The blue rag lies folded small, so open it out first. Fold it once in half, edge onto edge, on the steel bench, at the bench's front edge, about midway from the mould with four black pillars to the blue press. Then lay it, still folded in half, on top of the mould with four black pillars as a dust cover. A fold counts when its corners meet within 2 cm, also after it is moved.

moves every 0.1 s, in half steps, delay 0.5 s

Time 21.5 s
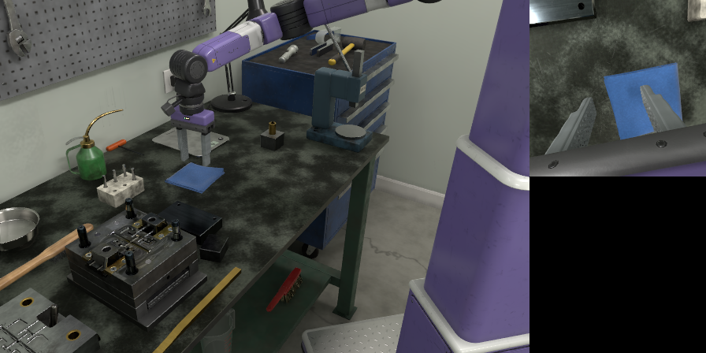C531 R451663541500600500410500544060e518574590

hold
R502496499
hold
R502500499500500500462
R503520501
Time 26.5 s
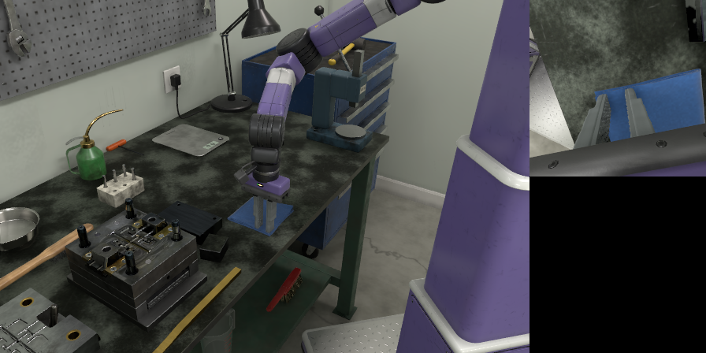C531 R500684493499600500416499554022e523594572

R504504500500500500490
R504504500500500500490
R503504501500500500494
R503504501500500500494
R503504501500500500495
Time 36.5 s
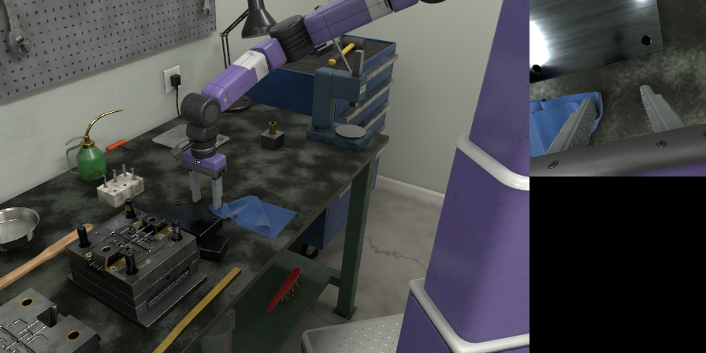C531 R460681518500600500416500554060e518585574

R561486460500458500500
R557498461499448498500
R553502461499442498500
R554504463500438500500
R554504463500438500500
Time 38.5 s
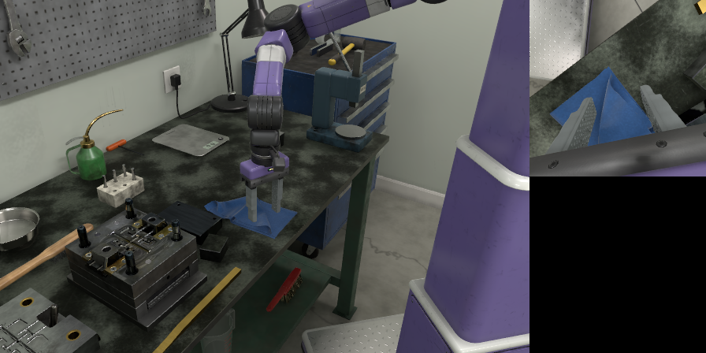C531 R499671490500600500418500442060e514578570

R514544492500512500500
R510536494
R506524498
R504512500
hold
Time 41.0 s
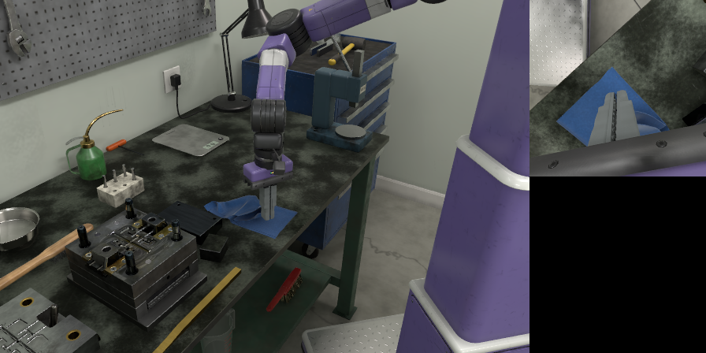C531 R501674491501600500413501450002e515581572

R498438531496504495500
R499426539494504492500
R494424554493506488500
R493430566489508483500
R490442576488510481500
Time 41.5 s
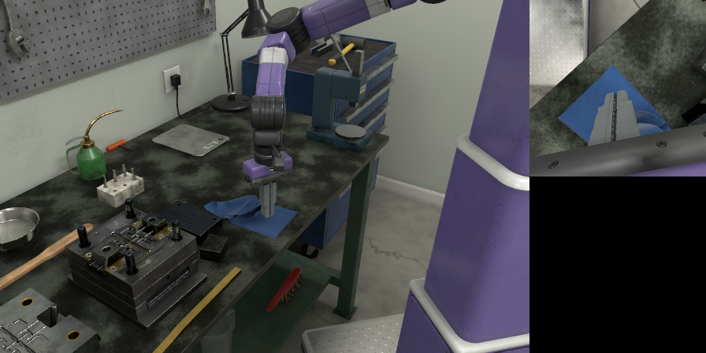C531 R501671493501600499413500450002e515580573

R488454581487510479500e536492582
R486468586487510479500e542502576
R485480590487512479500e546508570
R484492593487512479500
R484504593487510479500
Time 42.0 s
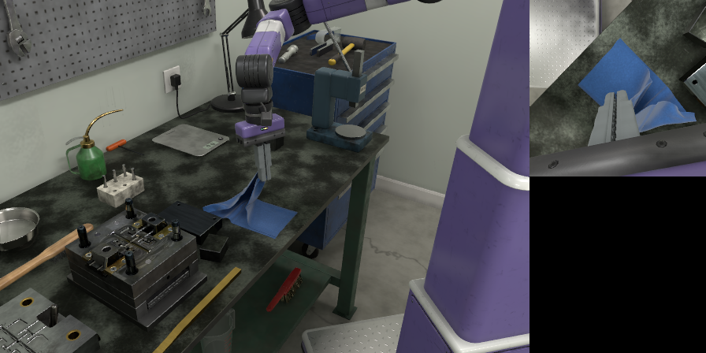C531 R499653507511599490411506455002e517571591

R485518589487510479500
R486528586487510479500
R485540580490508482500
R486552575494506485500
R488566566494506490500
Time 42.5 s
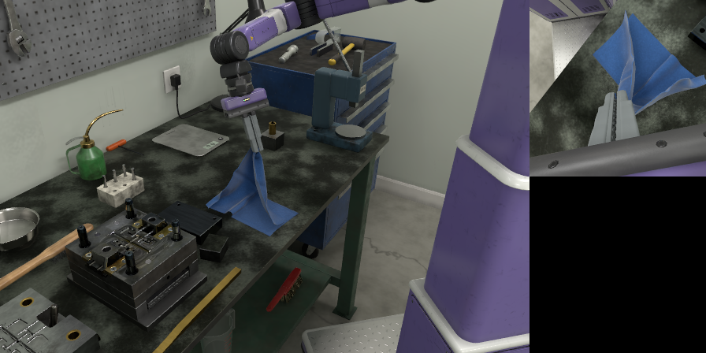C531 R494648534530592474409519463002e531573614

R491574556494506496500
R493578542497502499500
R497578529
R499566518
R498546512
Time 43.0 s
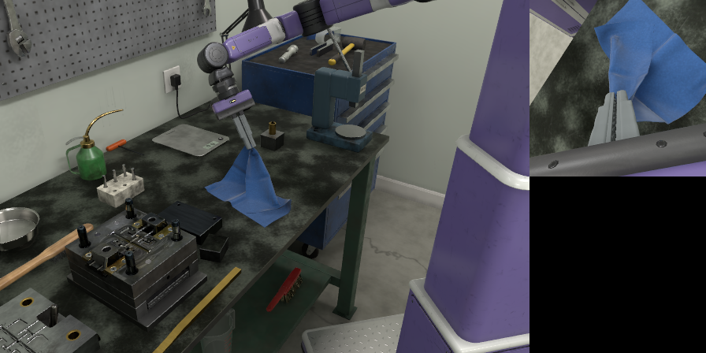C531 R490659554541584464410530467002e535578616

R500522504
hold
hold
R502496499500502500500
hold
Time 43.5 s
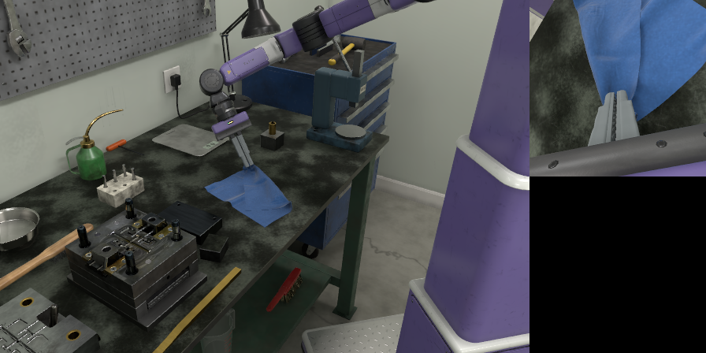C531 R488679563542582461410531468002e535587609

R502496499500500500540
R502494499500500500540
R502490499500500500540
R502484499500500500540
R502480499500500500540
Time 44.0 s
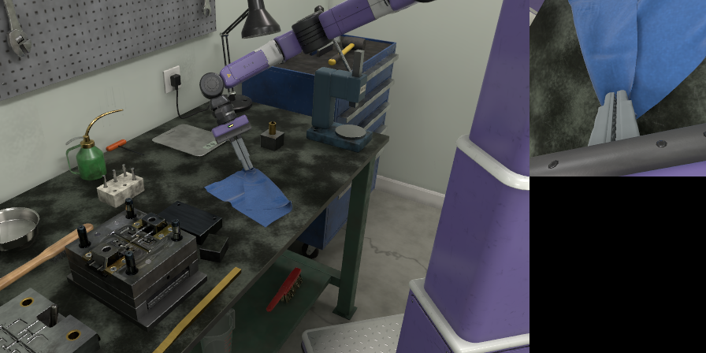C531 R488681563542582461410531469002e535588607

R503482501500500500540
R503482501500500500540
R500470511
R498456516
R500450506505496502500
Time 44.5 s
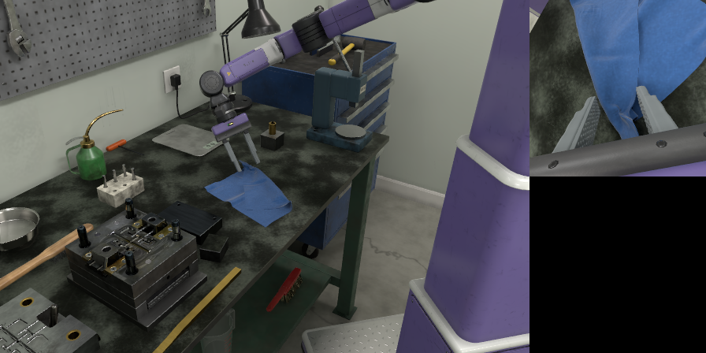C531 R488679563542582461410531469060e535588608

R504448490511490506500
R512444456516484513500
R517442426519480520500
R521440409518480527500e488464507
R521438405513482531500
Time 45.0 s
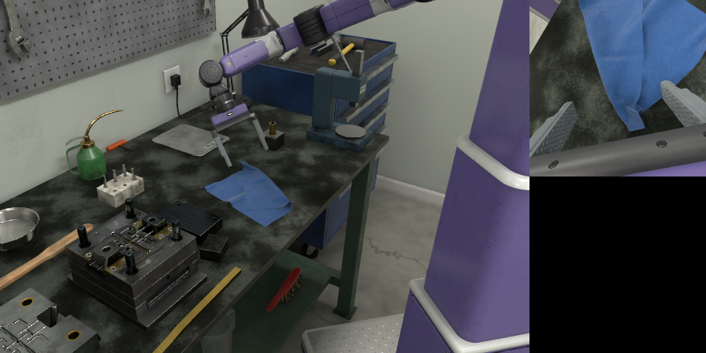C531 R487670565541583463410530468110e536583613

R521436405512482534500
R521436405513480531500
R521440409514482529500
R518444417514484524500
R513456436512486519500
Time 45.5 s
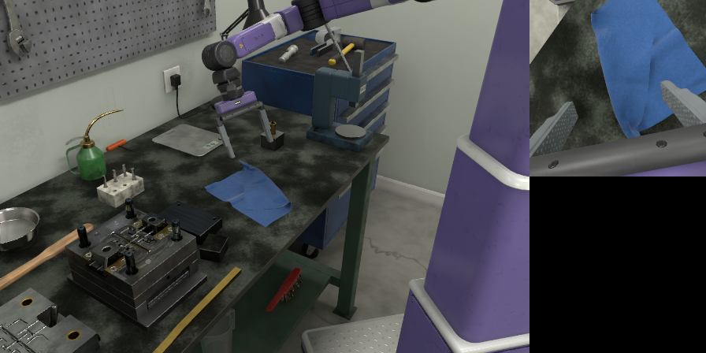C531 R491654546527595483411517457110e533572616

R510468457508490514500
R508482477503494507500e488496481
R504494494501498502500
R502498499
hold
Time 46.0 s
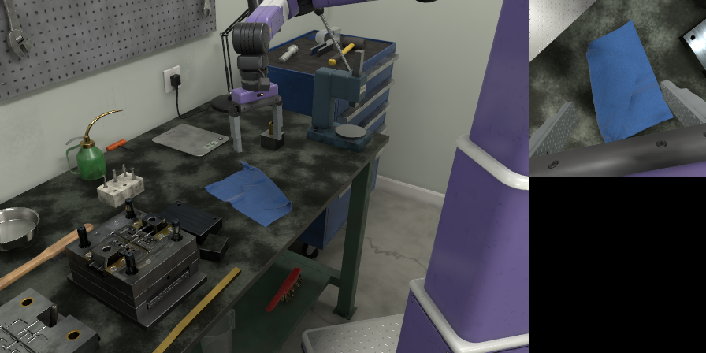C531 R495640525505600497416502445110e523562608

R502500499500502500460
R499520498500508500460
R497544497500516500460
R494570496500528500460
R490588496500536500460
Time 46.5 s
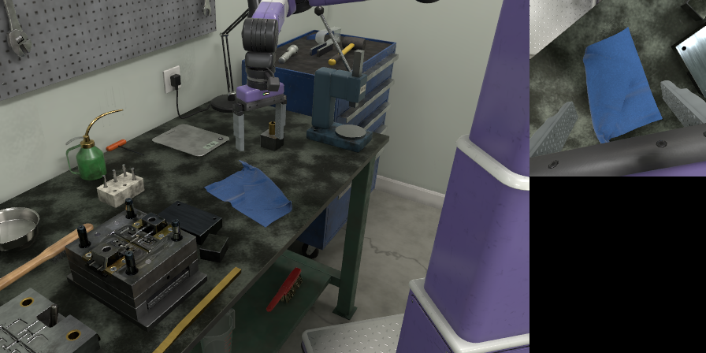C531 R496638521500600500418500442110e519560603

R489602494500542500460
R487608495501542502476
R490600496501536502500
R492584497499528503500e519558479
R497566497499518503500
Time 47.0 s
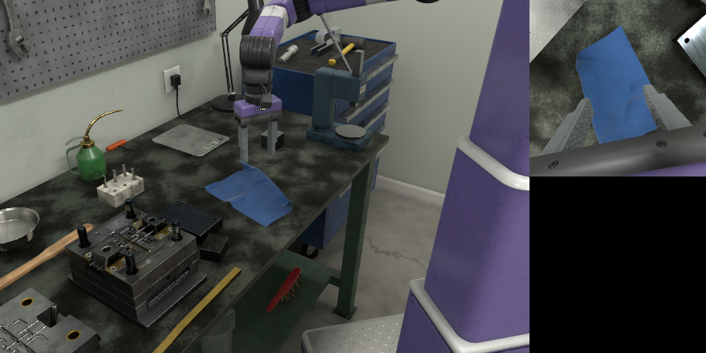C531 R494650520500600500410500456057e520565601

R501554497
R502538499
R500524500
R502510499
hold
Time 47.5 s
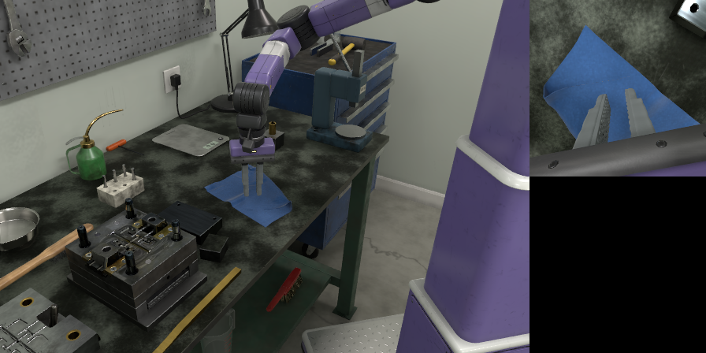C531 R491678519501600500401501489022e524585593

hold
hold
R503500501500500500490
R503500501500500500490
R502500499500500500490
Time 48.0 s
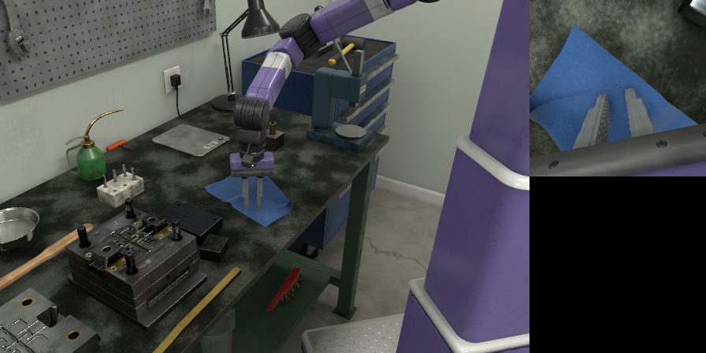C531 R491685519500600500401500489022e525588591

R502500499500500500494
R502500499500500500494
hold
R503500501500500500495
hold
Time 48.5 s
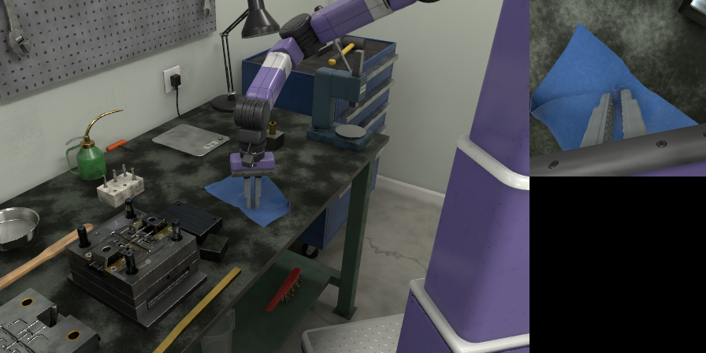C531 R491685519500600500401500489012e525588592

hold
hold
hold
hold
R504492500
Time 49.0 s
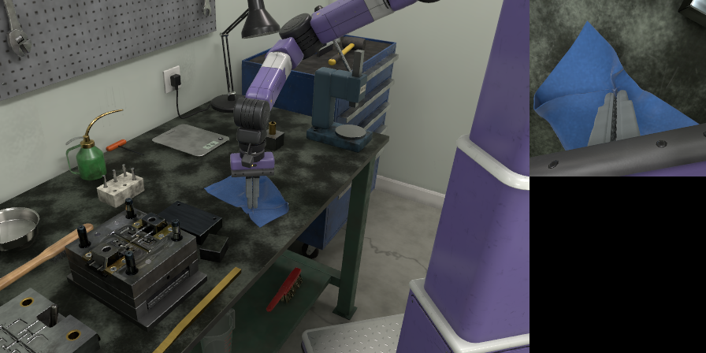C531 R491685519500600500401500489003e525588592

R507476501
R509464501
R511462500
R509472501
R504486500
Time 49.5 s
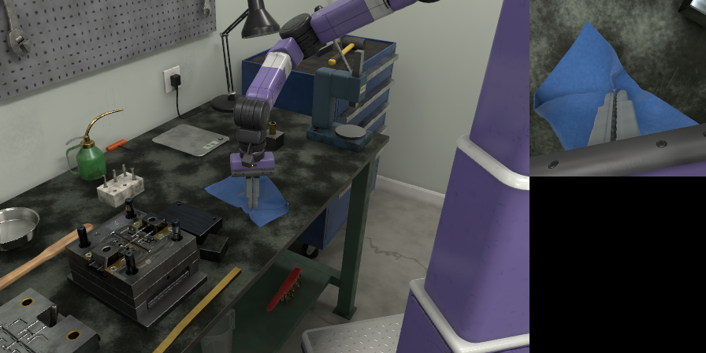C531 R491685519500600500401500489003e525588592

hold
hold
hold
R500506500
R497516499
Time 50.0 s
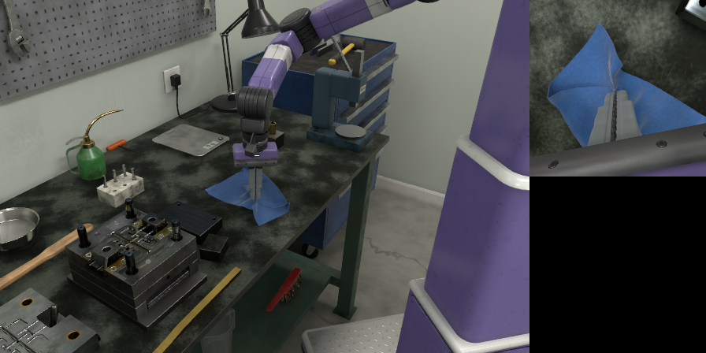C531 R493677519500600500401500489003e525584594

R496522500
R494522500
R496520500
R497516499
R499510498
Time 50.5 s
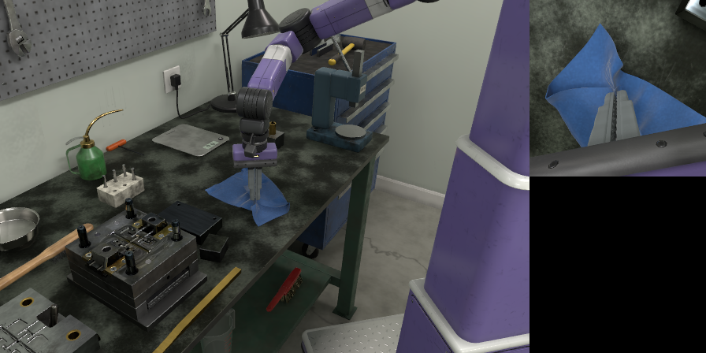C531 R493679519500600500401500489003e525585594

R500502500
hold
hold
R503498501500500500531
hold
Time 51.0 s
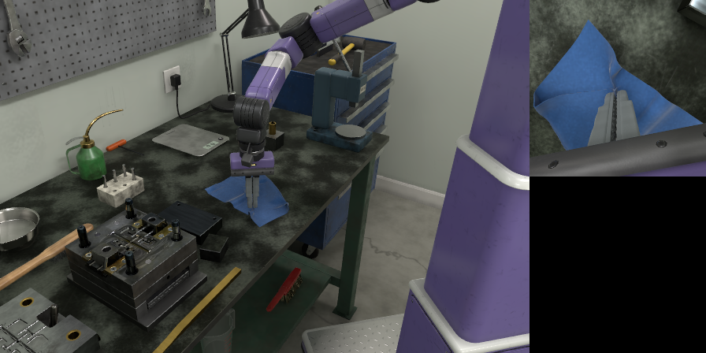C531 R491685519500600500401500489003e525587592

hold
hold
R502496499
R502482499
R502464499
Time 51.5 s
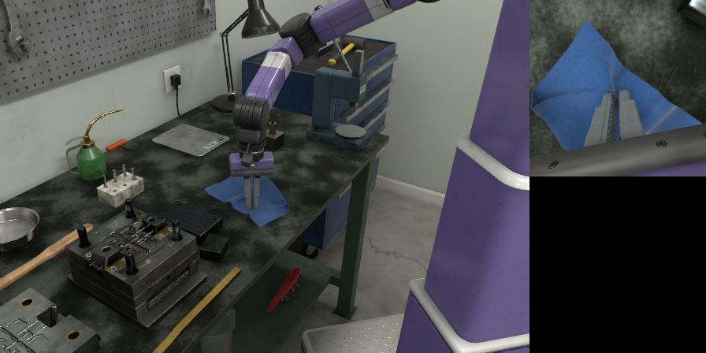C531 R491685519500600500401500489019e525587592

R499452498501494502500
R495446493501484502500
R492438490500468500500e480464499
R488434488502456499500e477458497
R489442489502460499500
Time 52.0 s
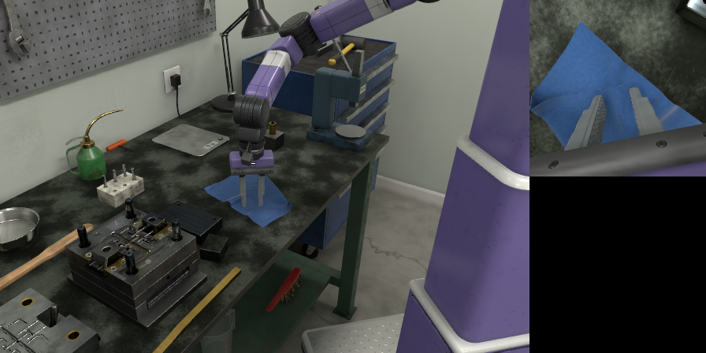C531 R491682519500600500401500489034e525587592

R494456490500470500500
R498476494500484500500
hold
R502496499
hold
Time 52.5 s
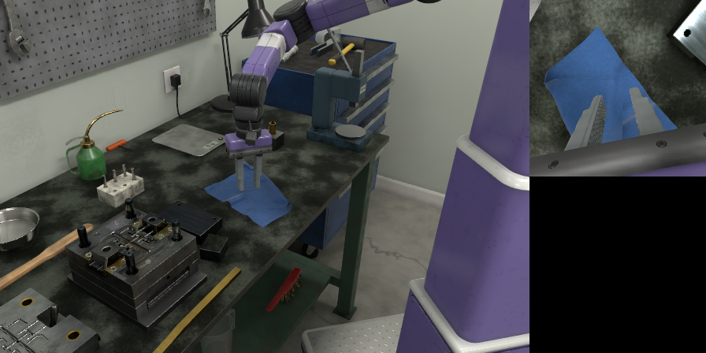C531 R488667517499600500407500464034e520578593

R500500500500500500473
R493520503499502498500
R484540504499506498500
R479556502501508497500
R477566503502510499500
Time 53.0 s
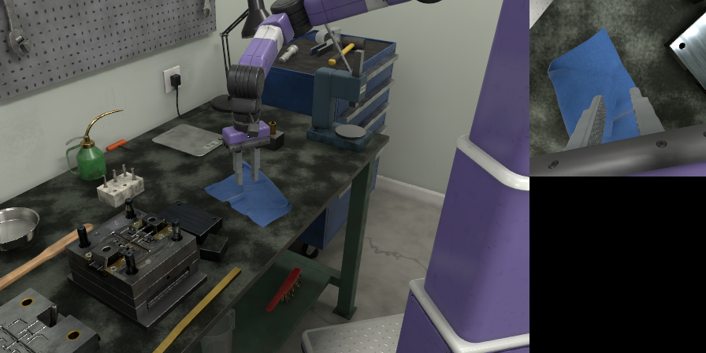C531 R487663516500600501411500455034e518573592

R486564502500506500500
R496552502
R502536499
R502526499
R501512502
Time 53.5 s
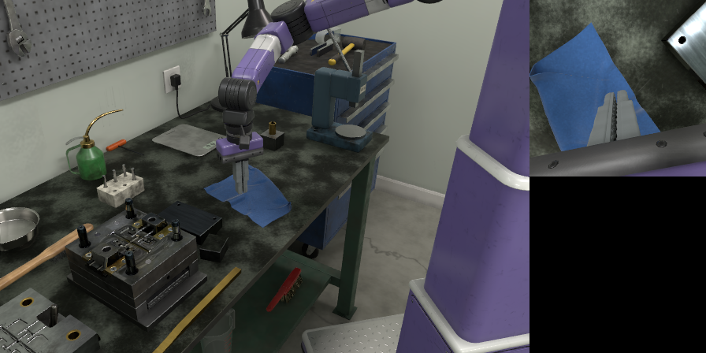C531 R483673516502600501409502459003e519577589

hold
hold
R515500505500500500540
R526500511500500500540
R534498514500500500540
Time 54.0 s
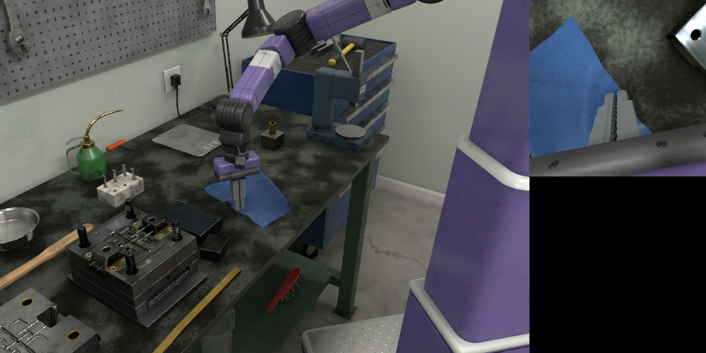C531 R482685517502600501408502460003e520584585

R534498514500500500540
R533498512500500500540
R533498512502500499540
R529498512502500499540
R526498511499500498526
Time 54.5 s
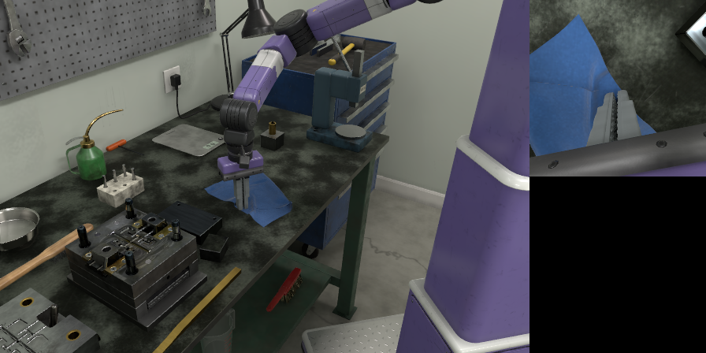C531 R486685519502600500408502460026e522584588

hold
hold
R504500500502500499500
hold
hold
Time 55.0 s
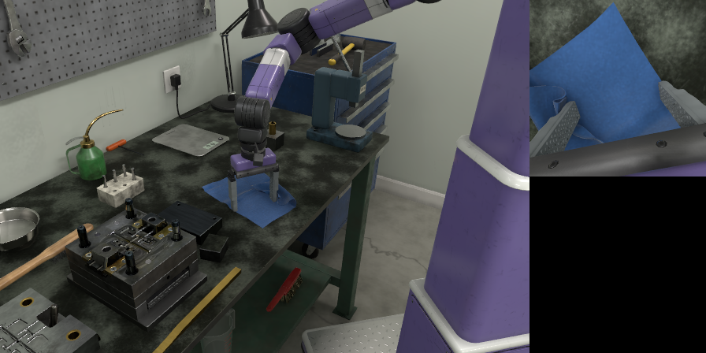C531 R493685521501600501408501460110e524584593

hold
R504478500
R505456502
R512440502500498500500e498476520
R522430502500494500500e500472526
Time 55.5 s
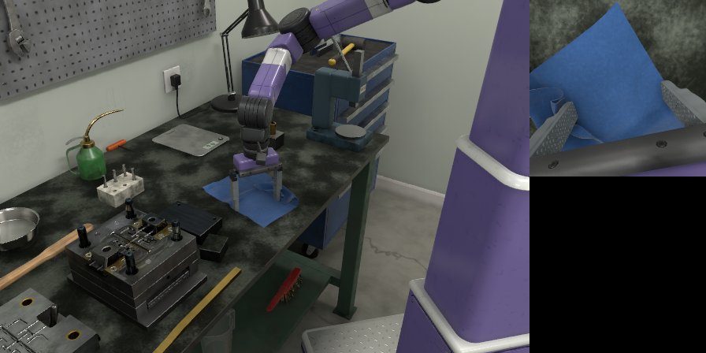C531 R494685522501600501408501460110e524584594

R536416504500490500500
R547406504500486500500
R549408503498486501500
R543416504499488503500
R534434503500490500500
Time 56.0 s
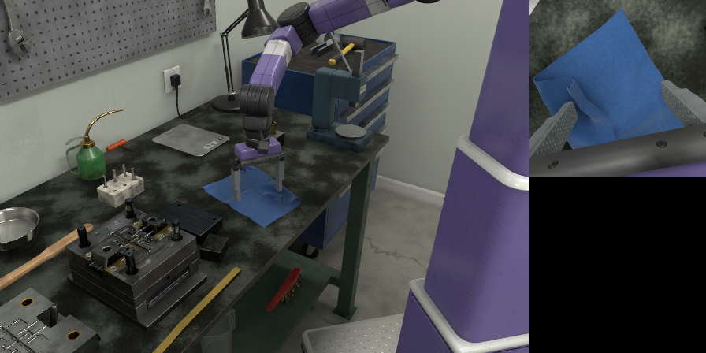C531 R496675522501600500409501459110e524581597

R525454503502492499500
R515474500
hold
hold
hold
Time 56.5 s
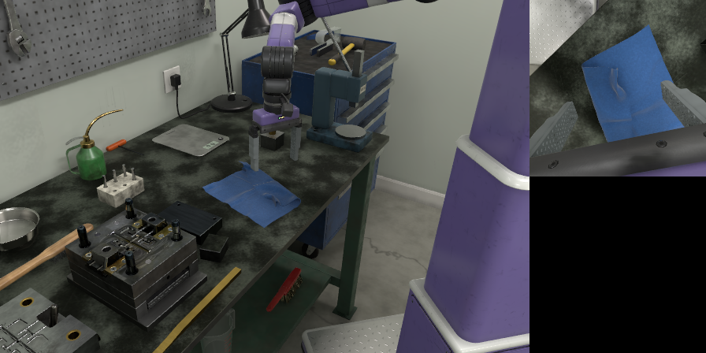C531 R507651524499600500415499448110e523567606

R497516497500500500460
R491536495499498498460
R484558494499496498460
R479572491500496500460
R476582490502496499460e501546471
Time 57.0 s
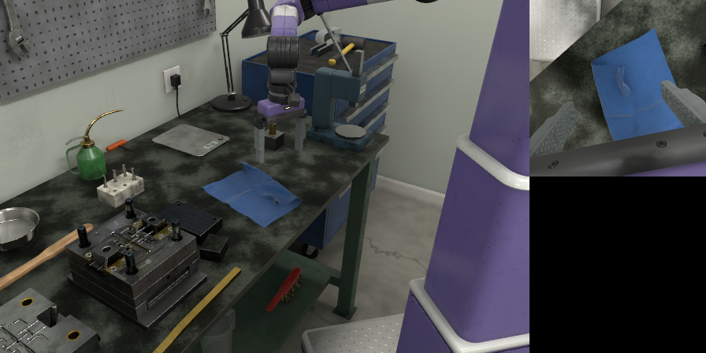C531 R509648524500600500415500447110e523565606

R476586490502496499460
R482578492500496500460
R490564496
R495550498500498500460
R501538497500500500466
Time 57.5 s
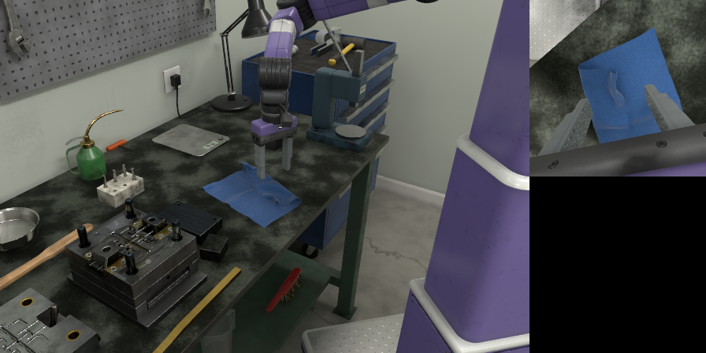C531 R504665522502600501417502444070e523574601

R502528499
R502520499
R503510501
hold
hold
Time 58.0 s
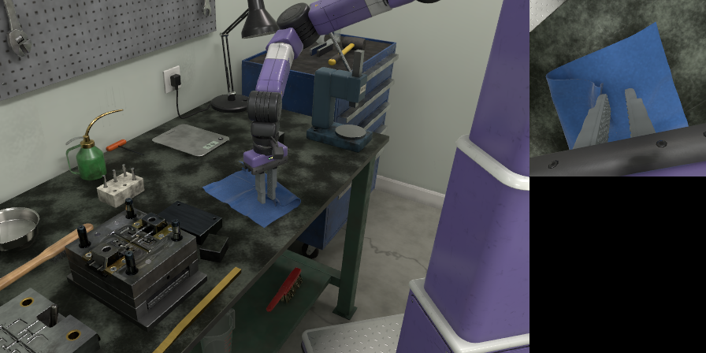C531 R500681521503600501419503442012e523581595

R514500507500500500540
R524500516500500500540
R530500520500500500540
R530500520500500500540
R528500521502500499540
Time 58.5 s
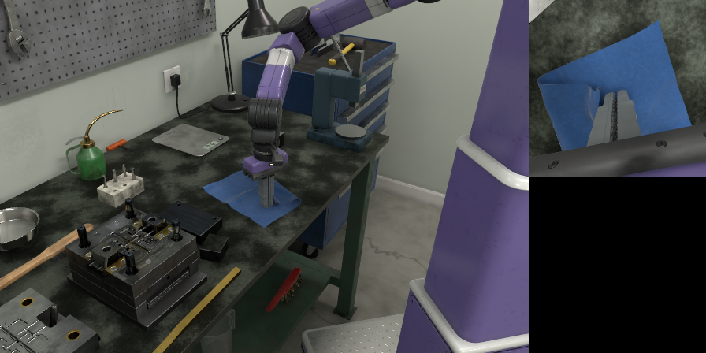C531 R500685520502600501418502443004e524584594

R527500519502500499540
R527500517500500500540
R524500516499500498523
R516498508501500497500
R508498503
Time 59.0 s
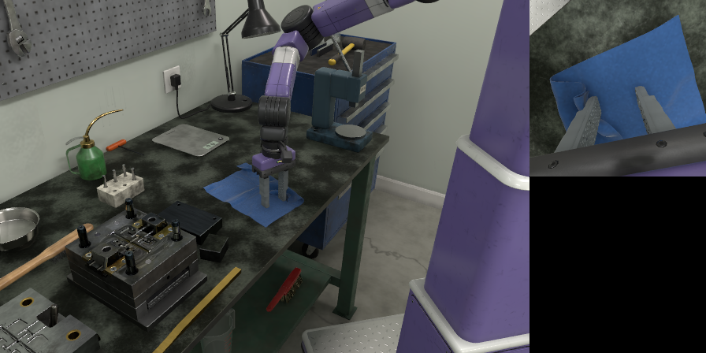C531 R506685525501600501418502442056e527584599

hold
hold
R503480501
R503458503e498484510
R502438506
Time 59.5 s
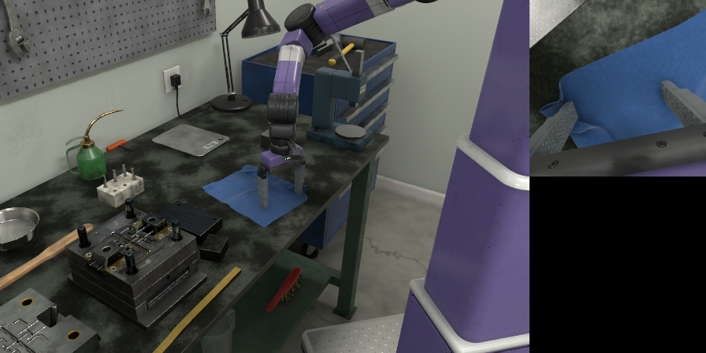C531 R511685528501600501418502442110e529583604

R502426510500502500500
R503410518500504500500
R501398523501506502500
R501400523
R502410521498504501500
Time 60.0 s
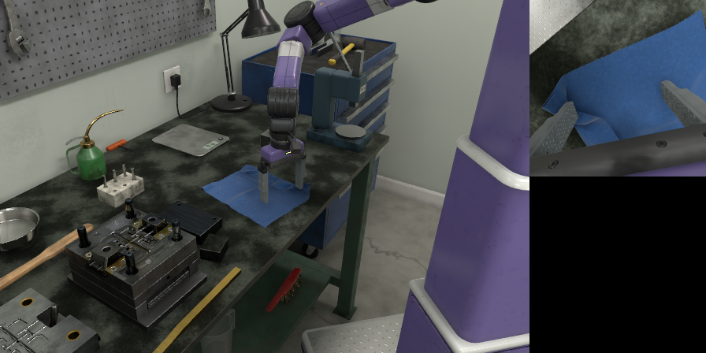C531 R511679528502600501418502442110e529582605

R502430516500504500500
R503450512
R502472506
hold
hold
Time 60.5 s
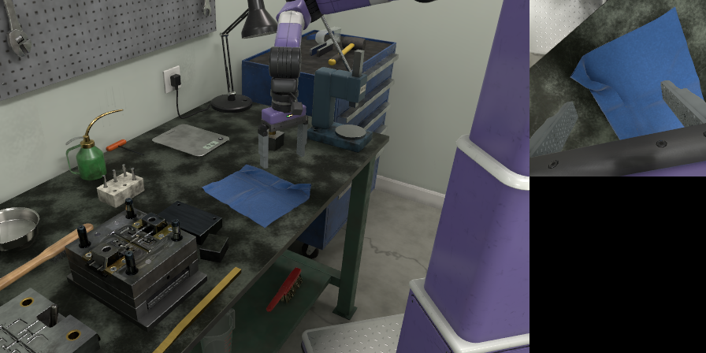C531 R511654534501600501416501445110e529568613

hold
R494516502506496504460e495514489
R484538509513490510460e486516478
R474560515520484518460
R466574518526480522460
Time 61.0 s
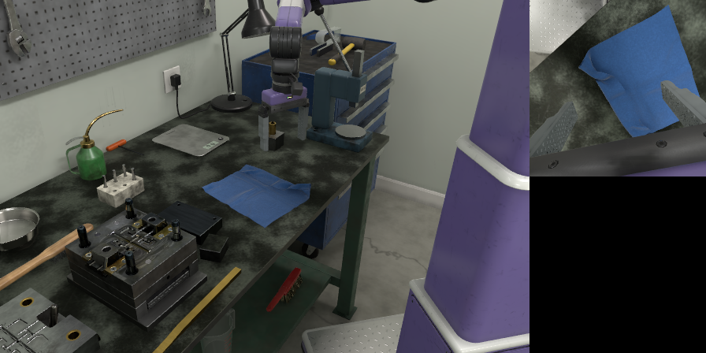C531 R511645536501600501416501446110e529561617

R461584521531478524460
R461586521531476524460
R470578517524480521460
R480566510517486515460
R492552506
